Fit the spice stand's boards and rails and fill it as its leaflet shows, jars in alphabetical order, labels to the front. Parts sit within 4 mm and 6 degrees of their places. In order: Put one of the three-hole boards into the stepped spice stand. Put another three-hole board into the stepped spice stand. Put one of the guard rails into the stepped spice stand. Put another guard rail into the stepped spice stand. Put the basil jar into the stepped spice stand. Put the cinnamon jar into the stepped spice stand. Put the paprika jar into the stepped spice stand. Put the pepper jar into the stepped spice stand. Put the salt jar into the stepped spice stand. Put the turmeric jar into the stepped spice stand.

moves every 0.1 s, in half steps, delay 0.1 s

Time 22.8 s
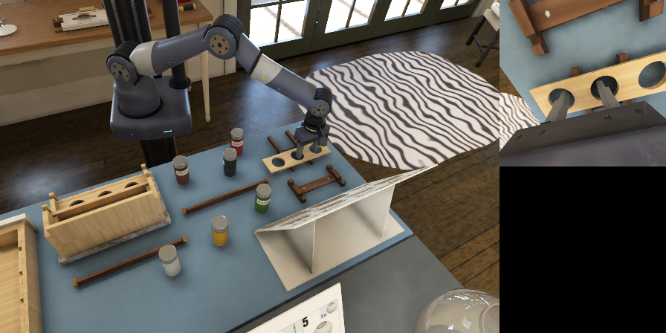C549 R560704439500600500410500456054e487606460

R497498501498500499460
R498498499498500499460
R499498502500500500460
R497500501500500500460
hold
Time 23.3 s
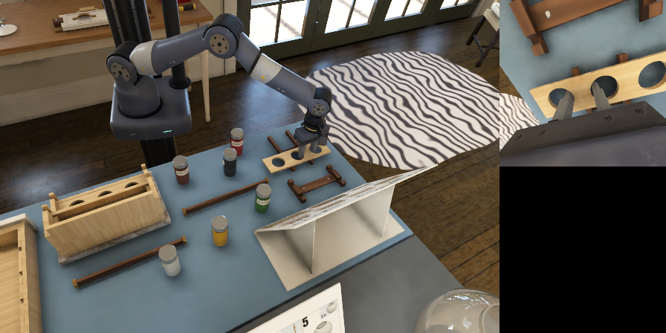C549 R560703439500600500410500456030e487606461

hold
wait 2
R498486499
R496470498
R491444496
R480426492
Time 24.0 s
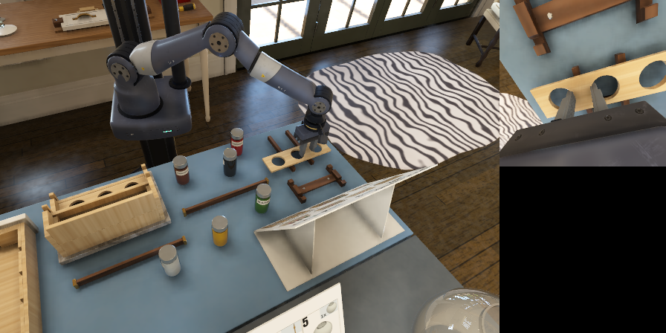C549 R560697438500600499410500456030e486602461

R458410481
R435410469
R419422460
R408438456
R399450450499500502500
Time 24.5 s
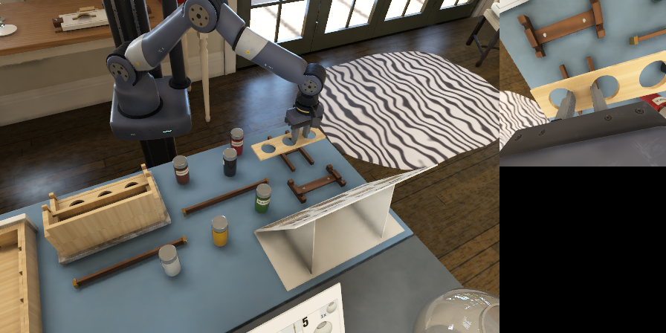C549 R545677431501600500410500456030e470581459

R396458449
R394466448
R394472448
R392476447499500502500
R392480447
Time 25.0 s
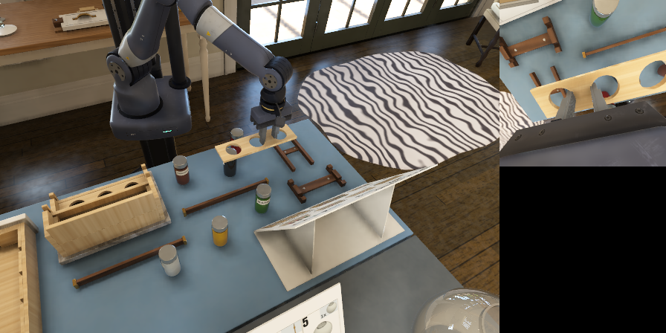C549 R513667415500600499410500456030e450567456

R392484447
R393486445499500502500
R392488447
R390488446
R390488446498500504500
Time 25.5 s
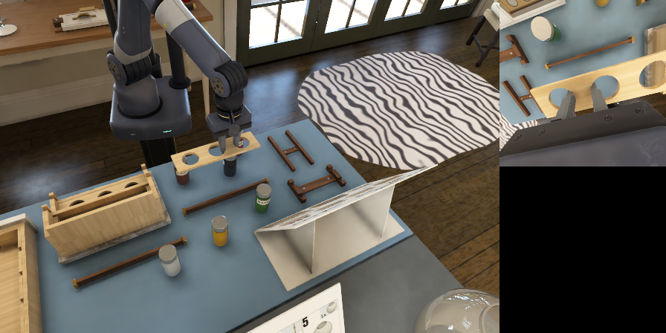C549 R486664402500600500410500456030e434561455

R391490444
R393490445
R393488445
R391488444
R391492444
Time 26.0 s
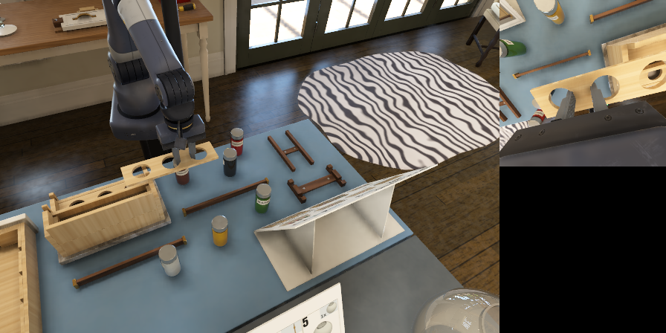C549 R454660386499600499410499456030e422559453

R391496444497498501500
R391502444
R396516449499500502500
R405528452
R430540465
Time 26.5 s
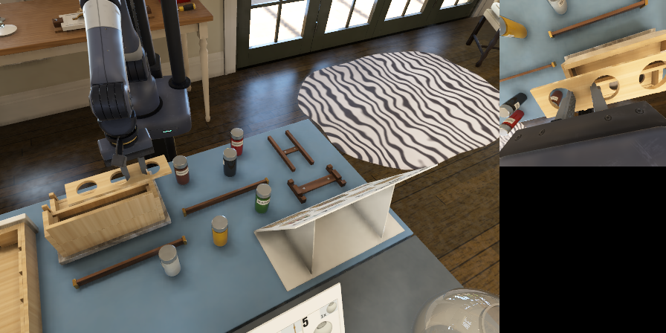C549 R427663373499600499411499455030e414561445

R456546475
R479538487
R491526496
R497512501
R499502502499500502500
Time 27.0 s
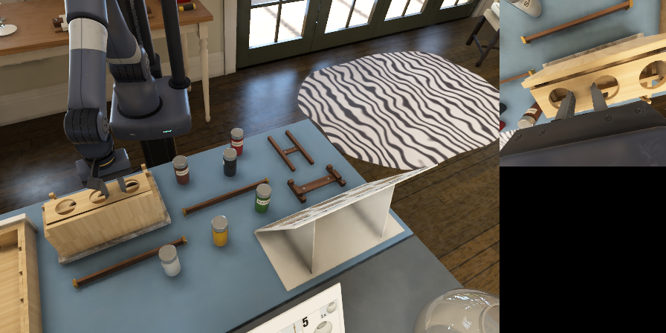C549 R419672369498600499411498455030e413564438

hold
hold
hold
hold
hold
hold
R499500502
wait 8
R500500500
R499504497499500497500
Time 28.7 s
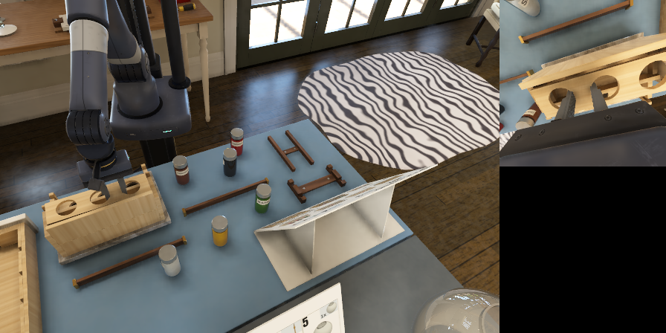C549 R419673369498600499411497455030e413564438

R499508497
R499508497
R503508499
R502508501
R502508501
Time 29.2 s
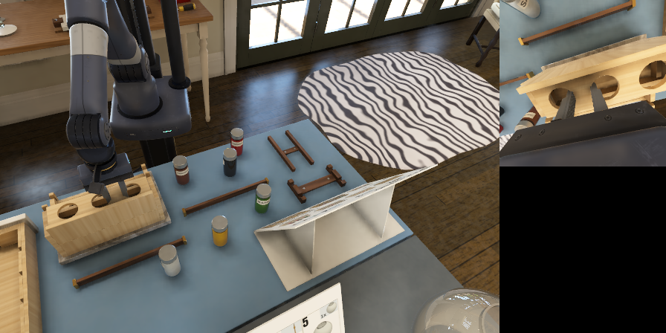C549 R420675368499600498411498455030e413565437

R500508500501500498500
R501510498
R501510498
R500508500501500498500
R500508500
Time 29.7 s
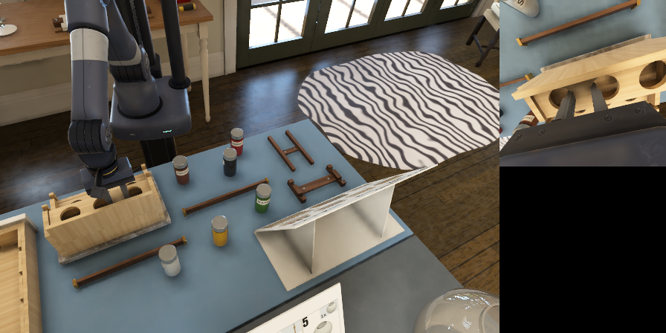C549 R420678367500600499411500455030e413566434

R500510500
R500510500
R499508502
R499508502
R497510501
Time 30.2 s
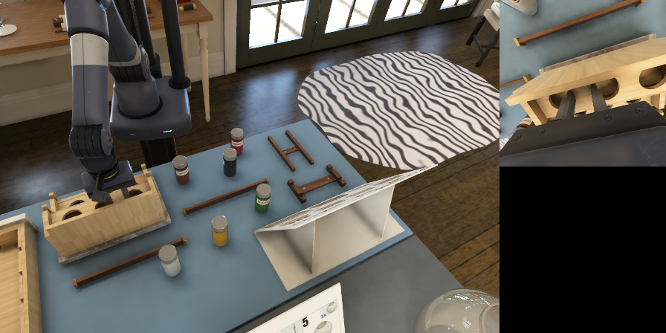C549 R420681367500600499411500455030e413567433

R497510501
R499510502
R499508502
R499498502
hold
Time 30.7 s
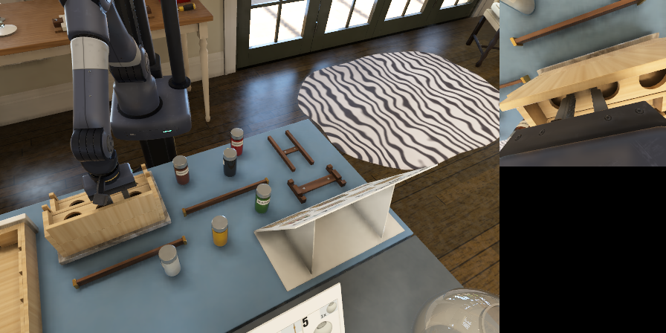C549 R420683367500600500411500455030e413568432

hold
hold
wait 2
R499498502500500500516
hold
hold
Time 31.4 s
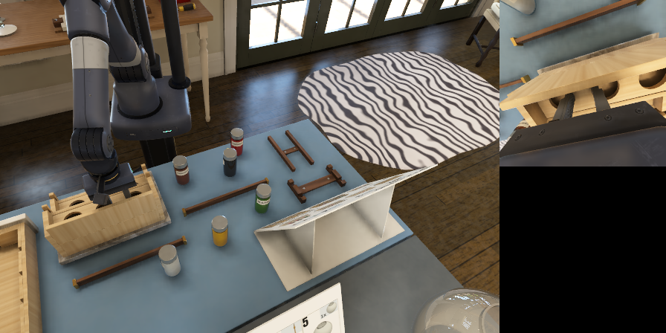C549 R420682367500600499411500455044e413568432

hold
hold
R499490502
R499476502501500498488
R499448502500496500500
R499420502500488500500
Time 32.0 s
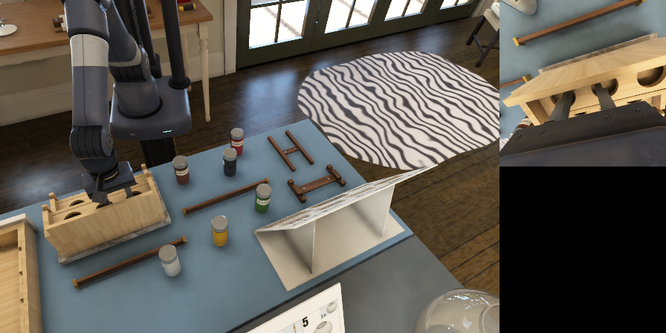C549 R420679367501600500411501455039e413566435

R506396502500478500500
R511382505500472500500
R520376508499466502500
R530376512499460502500
R549388518500456500500
